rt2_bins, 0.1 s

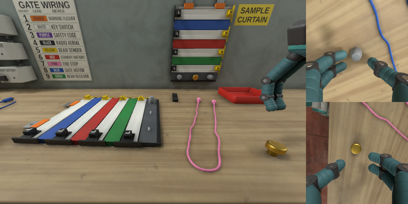R 371 -256 964, 0 0 -100, 98 21 0, 40, tips 0 -30 146, 12 28 147, -12 28 147. L 432 518 910, 0 -1 -100, 50 86 -1, 36, tips 0 27 146, 12 -26 147, -12 -26 147. Base. Head 0 24. Camera 200 0 1056, 91 0 -41, 0 -100 0

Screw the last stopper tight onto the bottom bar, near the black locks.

0 128 128 128 128 128 128 173 128 128 128 128 128 128 128 128 128 128 128 122 128 128 128 183 128 128 128 128 128 128 128 128 128 128 128 128 128 128
